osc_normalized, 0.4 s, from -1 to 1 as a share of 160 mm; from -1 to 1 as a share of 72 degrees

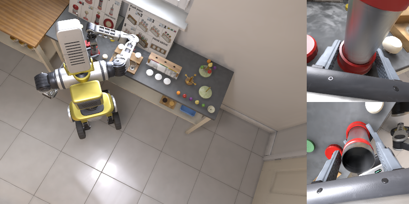R 396 -116 120, 0 0 -100, -100 3 0, 67. L 395 -115 24, 33 -87 -38, -94 -35 0, 65. Base. Camera -593 -64 1734, 26 -21 -94, -28 -95 14

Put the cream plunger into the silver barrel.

[0.142, 0.039, 0.365, -0.003, -0.056, 0.116, -0.19, 0.000, 0.000, 0.000, 0.000, 0.000, 0.000, 0.13, 0.000, 0.000, 0.000]
